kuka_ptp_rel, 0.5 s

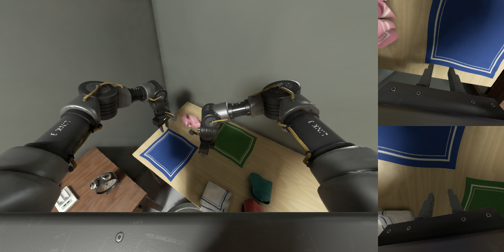R joints 82 9 -115 95 -64 -10 102, 454 -86 842, -1 0 -100, 96 -30 -1, 34. L joints 81 9 -111 56 -67 5 14, 612 157 856, -1 0 -100, -81 58 1, 36. Torso joints 815. Base. Head 0 52. Camera 125 1 1504, 61 0 -79, 0 -100 0

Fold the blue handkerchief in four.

R: PTP_REL {A1 -3.20, A2 -7.34, A3 2.92, A4 -19.99, A5 -0.78, A6 5.11, A7 6.51}
L: PTP_REL {A1 -4.50, A2 -12.68, A3 -9.58, A4 -27.76, A5 2.70, A6 13.49, A7 -10.88}
